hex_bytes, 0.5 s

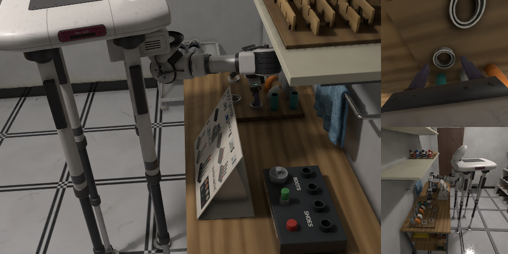R 222 1024 1624, 13 99 0, -2 0 100, 77. Base. Camera 1091, -4 58 81, 100 7 0

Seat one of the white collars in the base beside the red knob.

81C8058E67FB7E48014DA800800800
